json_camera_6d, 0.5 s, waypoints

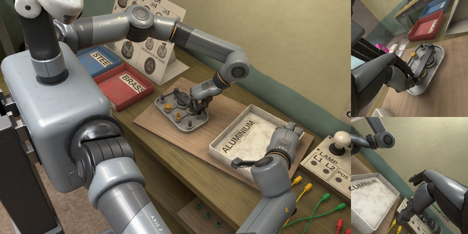R 293 86 1000, 29 29 91, 38 -91 17, 96, tips 17 -13 122, 29 106 123, 6 107 125, -18 107 121. L 86 -34 1283, -3 69 72, 100 -4 9, 8, tips 16 -35 124, 25 -59 125, 6 -59 124, -14 -43 56. Camera 969, 2 -70 -72
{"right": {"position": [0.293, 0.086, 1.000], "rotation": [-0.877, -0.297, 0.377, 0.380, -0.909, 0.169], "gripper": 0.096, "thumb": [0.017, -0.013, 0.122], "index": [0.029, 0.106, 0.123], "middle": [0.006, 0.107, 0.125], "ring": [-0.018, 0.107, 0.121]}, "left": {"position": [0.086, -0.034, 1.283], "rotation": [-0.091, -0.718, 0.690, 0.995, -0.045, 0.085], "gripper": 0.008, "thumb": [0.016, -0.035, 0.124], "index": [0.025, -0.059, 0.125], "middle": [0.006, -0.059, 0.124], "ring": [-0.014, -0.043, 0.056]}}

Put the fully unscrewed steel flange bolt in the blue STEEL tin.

{"right": {"position": [0.293, 0.087, 1.000], "rotation": [-0.877, -0.297, 0.377, 0.381, -0.909, 0.169], "gripper": 0.096, "thumb": [0.017, -0.013, 0.122], "index": [0.029, 0.106, 0.124], "middle": [0.006, 0.107, 0.125], "ring": [-0.018, 0.107, 0.121]}, "left": {"position": [0.086, -0.040, 1.278], "rotation": [-0.183, -0.710, 0.680, 0.983, -0.114, 0.145], "gripper": 0.000, "thumb": [0.019, -0.046, 0.120], "index": [0.024, -0.051, 0.122], "middle": [0.006, -0.055, 0.123], "ring": [-0.013, -0.043, 0.056]}}
